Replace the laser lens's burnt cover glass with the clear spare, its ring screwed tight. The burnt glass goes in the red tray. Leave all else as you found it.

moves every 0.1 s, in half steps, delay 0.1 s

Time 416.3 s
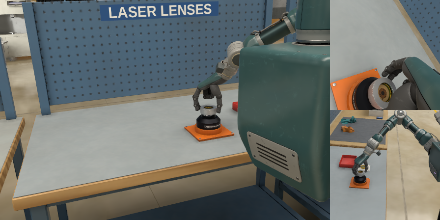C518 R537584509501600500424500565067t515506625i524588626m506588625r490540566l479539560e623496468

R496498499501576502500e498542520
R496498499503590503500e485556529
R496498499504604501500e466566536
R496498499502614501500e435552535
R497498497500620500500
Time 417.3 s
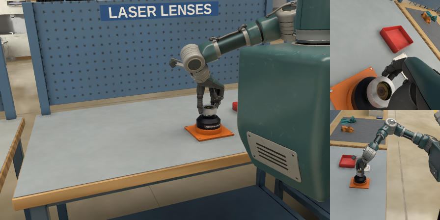C518 R536584509499600500583500555067t515506625i523588626m506588625r490540566l479539560e591510478

R501500496500618500500e422518495
R499498498500614500500t500502500i500499500m500498500e436512491
R499498498500590500500t500507500i500493500m500492500e454512492
R499500496500560500500t500511500i500489500m500488500e469502493
R501498496502530501500t500511500i500489500m500488500
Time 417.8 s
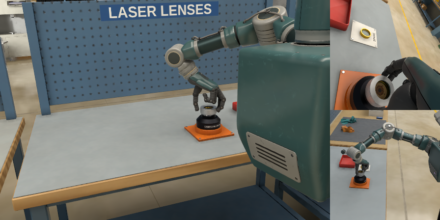C518 R537584509500600500596500473055t515512625i524583626m506581625r490540566l479539560e578513476

Rt500499500i500501500m500500499
Rt500507499i499499499m500498498r500500499l500501498
Rt501516498i499495499m500494498r500500497l501500497
R499498498500498500500t501520497i499490499m500491498l501500497
R500498500500486500500m500490498r500500497l501501497
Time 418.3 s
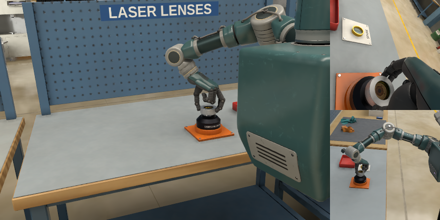C518 R536584509500600500595500469052t515515624i524582625m506581625r490540563l479539557e578513476

R499498502500468500500t502521497i499487499m500487498r500500497l501500497
R499496502500436500500r500500497l500500498e510472495
R499498502500406500500r500500497l500500498
R499498502501386498500t502520496r500500497l500500498
R498498501501382498500e557462496
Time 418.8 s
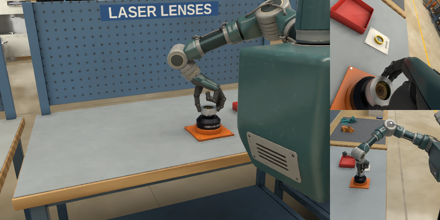C518 R537584509500600500596500529051t514515625i523582625m506580625r491540559l479540553e583506475

R498498501500382500500t504521496r499501498l500501498e577478502
R496498501500382500500e596500508
R496498501499382502500e612524511
R494498500500382500500t505522496r500502499l500501499
R494498500500382500500
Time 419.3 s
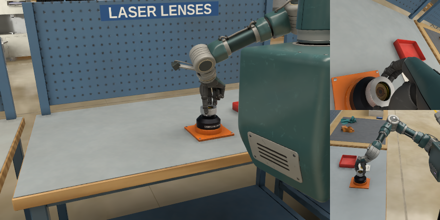C518 R538584510501600500526500596051t514513624i523580625m506579625r490541557l478541551e607506476

R492498498500382500500e609516485
R493498496499386502500e600516480
R493500496498390501500e583520481
R493500494498402501500e561520485
R493500494498416501500e541516489
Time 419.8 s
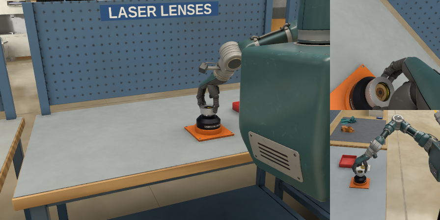C518 R537584510501600500437501578051t514513624i523580625m506578625r490542556l478541551e628510472

R494500492499424502500
R494500492499426502500e520542502
R494500492498426501500e519568508
R494500492498426501500t506524496i499491499m500491498r500501499e507580512
R494500492498428501500e494574513
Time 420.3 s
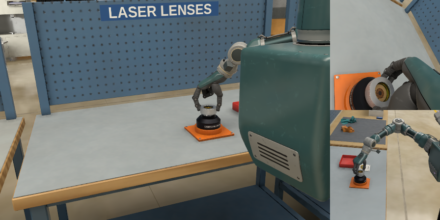C518 R537584511500600500403500525051t514512624i523579625m506578625r490542556l478541551e633521473

R495498490498440501500e486560512
R495496490498452499500
R497494491500462500500
R497492491500468500500
R497494491498480501500
